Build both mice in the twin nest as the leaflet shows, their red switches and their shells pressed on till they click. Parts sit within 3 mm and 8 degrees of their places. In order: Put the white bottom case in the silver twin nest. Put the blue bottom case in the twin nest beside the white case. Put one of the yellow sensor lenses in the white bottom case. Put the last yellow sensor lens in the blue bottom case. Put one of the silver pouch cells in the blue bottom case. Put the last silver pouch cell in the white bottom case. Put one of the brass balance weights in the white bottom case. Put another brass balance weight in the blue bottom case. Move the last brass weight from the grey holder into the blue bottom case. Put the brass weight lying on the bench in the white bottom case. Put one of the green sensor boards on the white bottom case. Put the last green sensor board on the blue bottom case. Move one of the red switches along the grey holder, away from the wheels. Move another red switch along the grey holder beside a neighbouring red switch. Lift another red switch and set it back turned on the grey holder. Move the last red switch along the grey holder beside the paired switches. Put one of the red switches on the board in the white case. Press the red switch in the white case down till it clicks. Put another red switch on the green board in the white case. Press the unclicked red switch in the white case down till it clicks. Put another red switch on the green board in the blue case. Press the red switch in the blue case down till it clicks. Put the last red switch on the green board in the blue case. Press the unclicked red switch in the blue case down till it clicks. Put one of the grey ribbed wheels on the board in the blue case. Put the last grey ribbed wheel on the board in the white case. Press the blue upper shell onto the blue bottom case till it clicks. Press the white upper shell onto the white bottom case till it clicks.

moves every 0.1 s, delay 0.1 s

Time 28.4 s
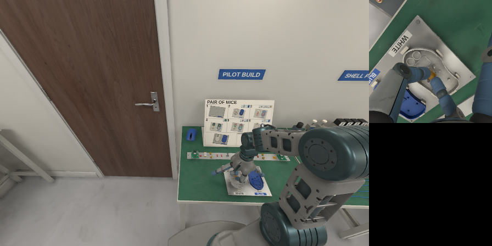C541 R566667341500600500503500600006t500488657i622500640m500513658r378500640e572553288

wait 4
R500501501m500498499
R500502501500499500500
R500503500
hold
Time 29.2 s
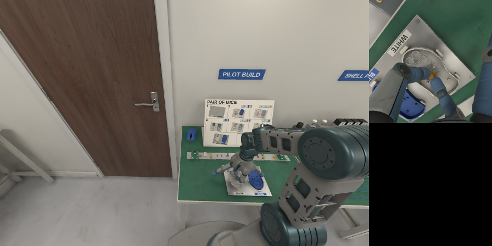C541 R567668341500600500502500600006t500488657i622500640m500513657r378500640e572553289

R500502500
R500502500
R500502500
hold
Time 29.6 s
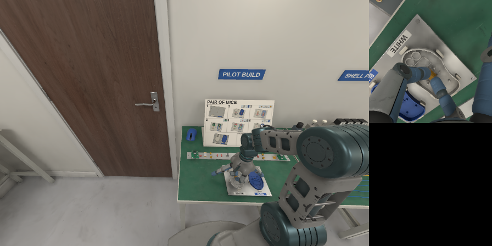C541 R567669341500600500502500600006t500488657i622500640m500513657r378500640e572553290

hold
hold
R500500500t500501500m500499499
Rt500500499m500499500
Rt500498500m500502500
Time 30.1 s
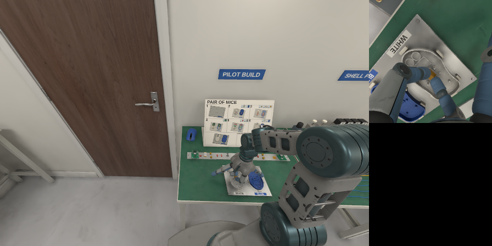C541 R567669341500600500502500600006t500488657i622500640m500513657r378500640e572553290

Rt500497500m500503500
hold
Ri501500499r499500499
Rt500499500
Ri502500498r498500498
